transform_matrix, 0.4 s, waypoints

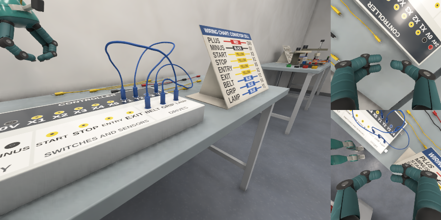R 582 -151 1148, 2 23 -97, 100 -9 0, 17, tips 0 -18 130, 12 16 130, -12 17 130. L 602 347 958, -4 -22 -97, -99 16 0, 17, tips 0 18 129, 12 -16 131, -12 -17 131. Base. Head 0 23. Camera 193 0 984, 92 0 -39, 0 -100 0
right matrix: 0.093 0.996 0.020 0.582 0.969 -0.095 0.226 -0.151 0.227 -0.001 -0.974 1.148; gripper: 0.017; thumb: 0.000 -0.018 0.130; index: 0.012 0.016 0.130; middle: -0.012 0.017 0.130
left matrix: -0.158 -0.987 -0.039 0.602 -0.961 0.163 -0.222 0.347 0.225 0.003 -0.974 0.958; gripper: 0.017; thumb: 0.000 0.018 0.129; index: 0.012 -0.016 0.131; middle: -0.012 -0.017 0.131
base: 0.000 0.000 0.000
head: 0.001 0.401

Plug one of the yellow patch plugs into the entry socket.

right matrix: 0.093 0.995 0.020 0.582 0.969 -0.095 0.227 -0.151 0.228 -0.002 -0.974 1.148; thumb: 0.000 -0.017 0.130; middle: -0.012 0.018 0.131
left matrix: -0.157 -0.987 -0.040 0.602 -0.962 0.162 -0.221 0.347 0.225 0.003 -0.974 0.958
base: 0.011 -0.023 0.026
